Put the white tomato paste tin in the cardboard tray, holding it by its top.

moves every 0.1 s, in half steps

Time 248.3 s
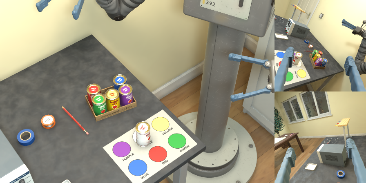C550 R428739532459507409410510542124e471811621 L566772487400508506503464593124e670820535

hold
L487504498501504494500
L467510498503508483500
L434520494503512473500
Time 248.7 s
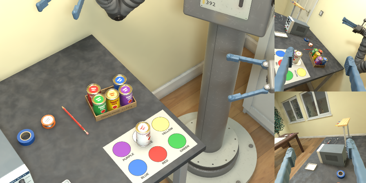C550 R428739532459507409410510542124e471811621 L564772487401512509503463593124e670819531

L402530487501516463500
L379540485498520458500e433458323
L367548481496520454500
L365554482494520454500
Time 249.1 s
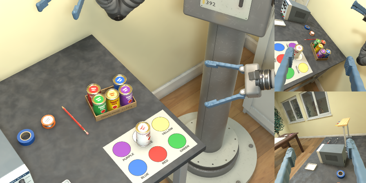C550 R428739531459507409410510542124e471811621 L548777485406530518505462592124e662814505

L365558482489518453500
L367564481486518454500
L369568483482516455500e364430390
L373576482478516455500e362430413
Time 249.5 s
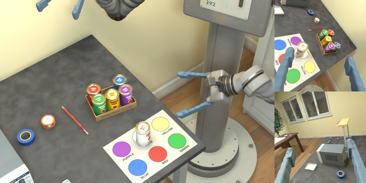C550 R428739531459507409410510542124e471811621 L524788482421556525506467594124e643803484

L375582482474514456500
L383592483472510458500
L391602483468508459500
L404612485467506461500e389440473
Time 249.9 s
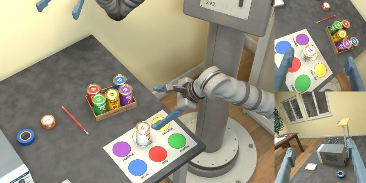C550 R428739532459507409410510542124e471811621 L505803479437575520507480598124e622793474

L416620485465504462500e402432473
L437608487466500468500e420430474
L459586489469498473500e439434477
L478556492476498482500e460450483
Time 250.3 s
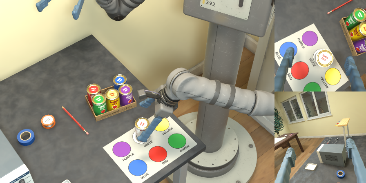C550 R428739532459507409410510542124e471811621 L495819478452588506505496600124e609782470

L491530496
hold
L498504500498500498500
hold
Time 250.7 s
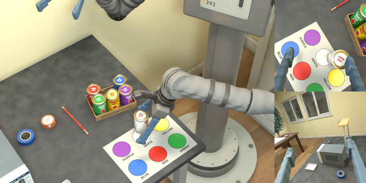C550 R428739532459507409410510542124e471811621 L495822477455589502505500600124e606779468

hold
L499500506
L498496533e493486495
L493494564e485484497
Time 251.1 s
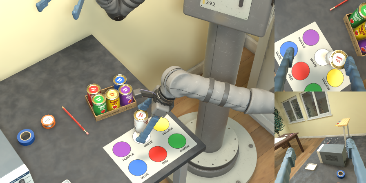C550 R428739531459507409410510542124e471811621 L494822480455589502505500600124e606778468

L492496581e480488500
L492504581e478490502
L496506556
hold
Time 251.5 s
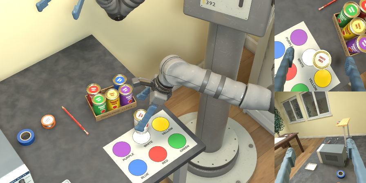C550 R428739532459507409410510542124e471811621 L493822490455589502505500600124e603776468

hold
hold
hold
hold
L498508500500500500460
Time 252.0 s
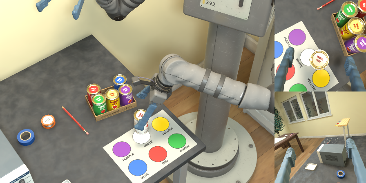C550 R428739532459507409410510542124e471811621 L493822492455589502505500600124e602776468

L498516500500500500460
L498518500500500500460
L498514500
hold
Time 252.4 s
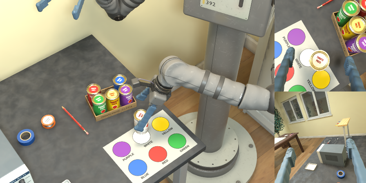C550 R428739532459507409410510542124e471811621 L493824492455589502505500600113e602777469

L500504500500500500460
L500500500500500500464
L500500500500500500460
L500500500500500500460
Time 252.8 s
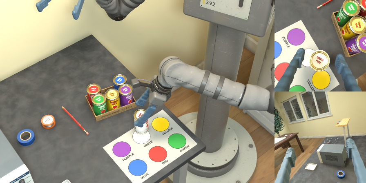C550 R428739532459507409410510542124e471811621 L493824492455589502505500600077e602778469

L500500500500500500460
L500500500500500500460
L500500500500500500490
L500500500500500500490
L500492500500502500490
L500474502500504500500
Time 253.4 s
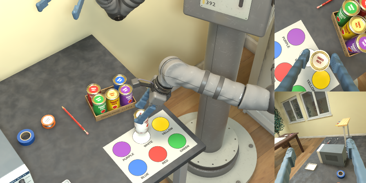C550 R428739532459507409410510542124e471811621 L493824492455589503505500600051e602778469

L495442507500508500500
L488404514500512500500
L473380531500514500500
L456374551500516500500
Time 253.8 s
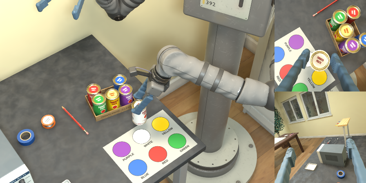C550 R428739531459507409410510542124e471811621 L490810495455589505511500599051e599770467

L438392574500516500500
L423420593500516500500e399448537
L411450605500516500500e392466554
L405474613500516500500e390480567
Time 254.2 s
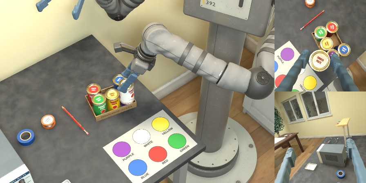C550 R428739532459507409410510542124e471811621 L478798509456590509520500598051e584760471

L403492615500516500500e394484576
L405504615500516502500e400476577
L417510600498514502500e417476570
L435512577498512502500
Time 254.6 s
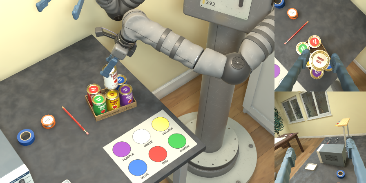C550 R428739532459507409410510542124e471811621 L464798526458590513528500596051e568757483

L458510550500510502500
hold
hold
L496500503
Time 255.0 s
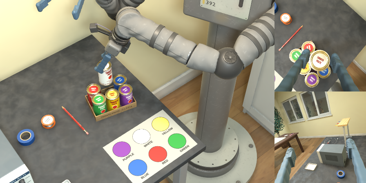C550 R428739532459507409410510542124e471811621 L460799531457589515532500595051e563756488

hold
hold
hold
L500510500
L500524498
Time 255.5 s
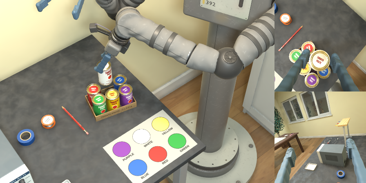C550 R428739532459507409410510542124e471811621 L460799531457589515532500595051e563756488

L501542494
L502554489
L504560487
L506560487
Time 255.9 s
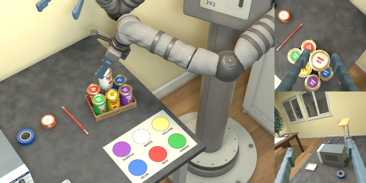C550 R428739532459507409410510542124e471811621 L460807530457589515532500595051e564761488

L506558491
L505556495
L502552500
L500548500
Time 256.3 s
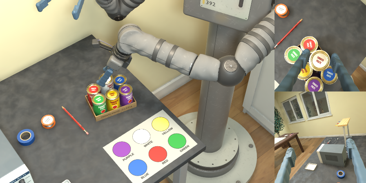C550 R428739532459507409410510542124e471811621 L461816528457589515532499595051e566766488

L500542500
L500536500
L500526502
L500518502
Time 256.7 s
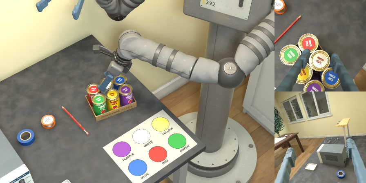C550 R428739532459507409410510542124e471811621 L460822529457589515532499595051e566769489

hold
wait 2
L500500500
hold
hold
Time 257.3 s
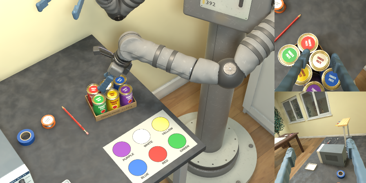C550 R428739532459507409410510542124e471811621 L460824529457589515532500595051e566770490

L500500500500500500510
L500500500500500500507
hold
hold
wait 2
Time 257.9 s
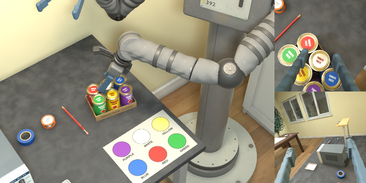C550 R428739532459507409410510542124e471811621 L460824529457589515532500595059e566770490

L500492500
L502480500
L506454497500500500507
L515426493e504466477
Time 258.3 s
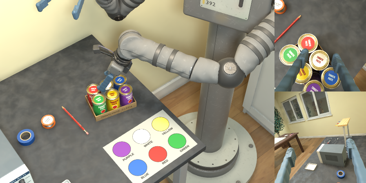C550 R428739532459507409410510542124e471811621 L461821529457589515532500595059e566768489

L529404491500500500540
L546396486500500500540
L552408484500500500540
L550428483500500500527
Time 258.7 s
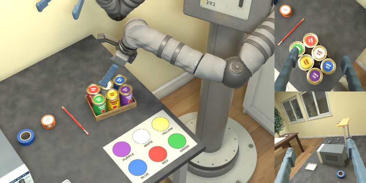C550 R428739532459507409410510542124e471811621 L466806527457589514531500595113e570761483

L536454487500500498500
L521474494
hold
L504496499
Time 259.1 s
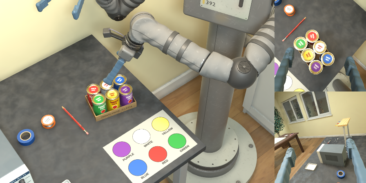C550 R428739532459507409410510542124e471811621 L471800525457589514531500595124e572758479

hold
hold
hold
hold
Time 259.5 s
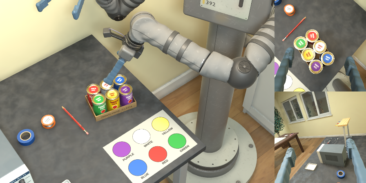C550 R428739532459507409410510542124e471811621 L471800525457589514531500595124e572757479

hold
hold
hold
hold
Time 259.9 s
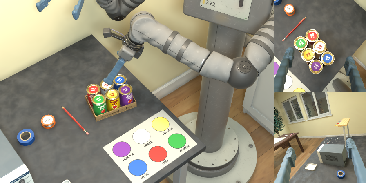C550 R428739532459507409410510542124e471811621 L471800525457589514531500595124e572757479

done
